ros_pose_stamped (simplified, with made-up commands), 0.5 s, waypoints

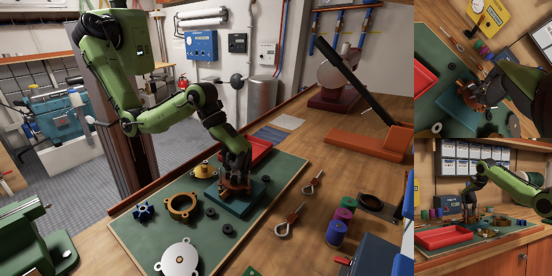R 625 -279 993, -3 -14 -99, 99 -16 0, 11, tips 15 29 124, 15 67 125, 7 44 68, -10 40 60. Camera 772 -700 1347, -41 77 -48, 90 44 -6
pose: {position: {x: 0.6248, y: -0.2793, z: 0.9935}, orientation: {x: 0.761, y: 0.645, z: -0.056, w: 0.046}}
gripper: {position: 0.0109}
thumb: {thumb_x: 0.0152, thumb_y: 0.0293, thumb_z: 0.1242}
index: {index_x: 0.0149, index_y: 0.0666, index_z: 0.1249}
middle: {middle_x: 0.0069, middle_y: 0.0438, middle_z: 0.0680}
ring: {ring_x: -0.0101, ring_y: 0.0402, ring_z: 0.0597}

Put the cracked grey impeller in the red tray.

pose: {position: {x: 0.6249, y: -0.2791, z: 1.0465}, orientation: {x: 0.760, y: 0.646, z: -0.058, w: 0.049}}
gripper: {position: 0.0000}
thumb: {thumb_x: 0.0160, thumb_y: 0.0380, thumb_z: 0.1221}
index: {index_x: 0.0160, index_y: 0.0581, index_z: 0.1232}
middle: {middle_x: 0.0069, middle_y: 0.0448, middle_z: 0.0634}
ring: {ring_x: -0.0101, ring_y: 0.0422, ring_z: 0.0565}
